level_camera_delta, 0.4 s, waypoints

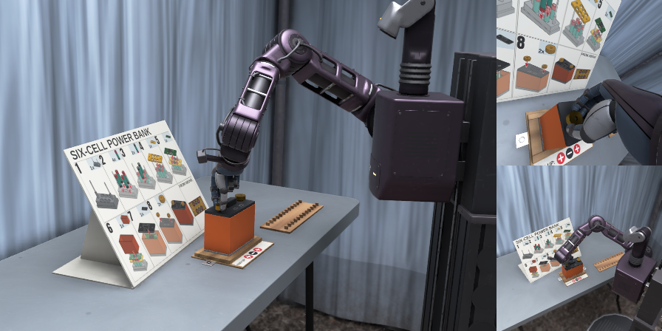R -50 380 1211, 0 100 0, -29 0 96, 19, tips 12 24 104, 20 55 105, 5 56 105, -9 36 47, -18 35 43. Base. Camera 505, 1 23 97, 100 -3 0

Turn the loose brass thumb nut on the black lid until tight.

R501500502500493500509t500495500i500504500m500504500r500499500l500500500 B500500500
